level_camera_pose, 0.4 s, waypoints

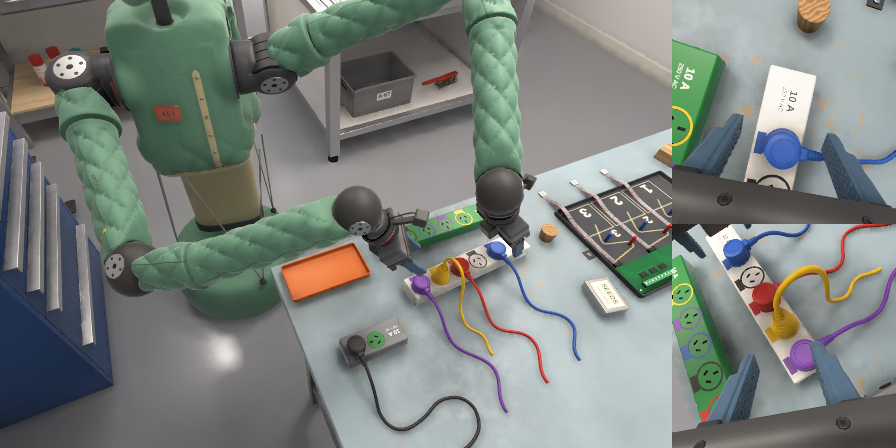R 166 726 518, 62 78 7, 8 2 -100, 50. L 381 767 602, 36 92 18, 45 0 -89, 76. Camera 844, 0 77 64, 100 0 0
R542682380562578507508502400050 L595692401536592518545500411076

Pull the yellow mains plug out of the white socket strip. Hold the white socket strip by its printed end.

R549688380560580504506500400047 L596693401537591519544500410076
